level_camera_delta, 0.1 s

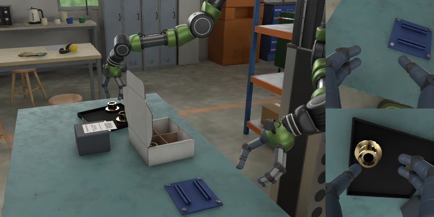R -225 480 1428, 4 99 -14, 82 -12 -56, 62, tips 0 -40 145, 12 39 147, -12 38 146. L 229 463 747, -61 71 -35, -53 -4 85, 62, tips 0 40 145, 12 -39 147, -12 -39 147. Base. Camera 562, 0 36 93, 100 1 0

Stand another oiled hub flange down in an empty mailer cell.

R484502516501498499500t500500500i500500500m500500500 L500500500500500500501t500500500i500500500m500500500 B500500500
